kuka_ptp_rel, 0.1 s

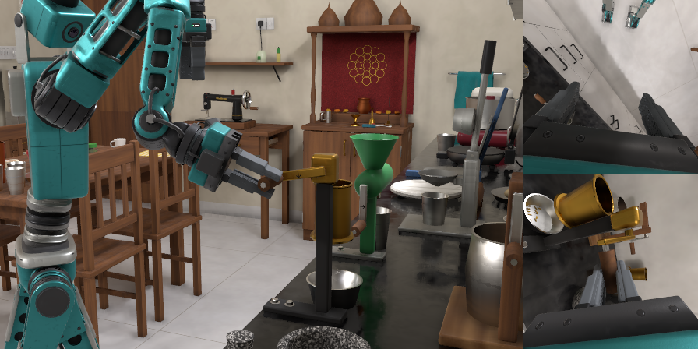R joints 145 15 119 138 141 70 125, 328 -538 251, 79 -45 -42, 30 -30 90, 21. L joints 131 7 -92 85 131 -96 80, 343 -41 407, 0 0 -100, 0 100 0, 94. Torso joints 239. Camera -43 -1416 456, 37 91 -20, 93 -38 -1

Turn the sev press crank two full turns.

R: PTP_REL {A1 -2.40, A2 2.36, A3 2.34, A4 -3.29, A5 1.63, A6 -0.51, A7 -0.56}
R: GRIP(0.2)
